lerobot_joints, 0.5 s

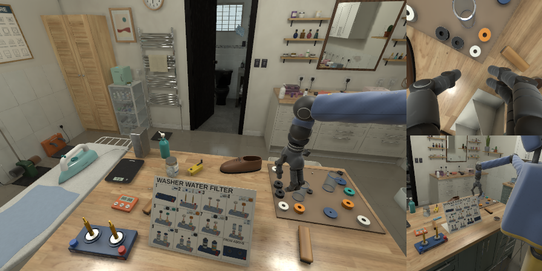R joints 123 67 -136 110 -72 7 -51, 645 -546 199, 0 1 -100, -100 1 0, 56, tips 0 -40 177, 15 38 178, -15 38 178. Torso joints 830. Base. Camera 143 -33 809, 83 -22 -51, -25 -97 -1
{"j1.pos": 123.3, "j2.pos": 67.4, "j3.pos": -135.6, "j4.pos": 109.7, "j5.pos": -72.4, "j6.pos": 7.0, "j7.pos": -51.1, "grip.pos": 37, "thumb_x.pos": 0.0, "thumb_y.pos": -40.5, "thumb_z.pos": 177.0, "index_x.pos": 15.2, "index_y.pos": 38.3, "index_z.pos": 177.8, "middle_x.pos": -15.2, "middle_y.pos": 38.5, "middle_z.pos": 177.9, "t1.pos": 829.6, "forward.pos": 0.0, "left.pos": 0.0, "turn_left.pos": 0.0}

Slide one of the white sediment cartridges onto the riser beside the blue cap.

{"j1.pos": 110.2, "j2.pos": 68.2, "j3.pos": -134.1, "j4.pos": 104.5, "j5.pos": -63.7, "j6.pos": 0.4, "j7.pos": -59.0, "grip.pos": 37, "thumb_x.pos": 0.0, "thumb_y.pos": -40.6, "thumb_z.pos": 176.5, "index_x.pos": 15.2, "index_y.pos": 38.8, "index_z.pos": 178.0, "middle_x.pos": -15.2, "middle_y.pos": 38.4, "middle_z.pos": 177.6, "t1.pos": 830.7, "forward.pos": 0.0, "left.pos": -0.1, "turn_left.pos": 0.0}
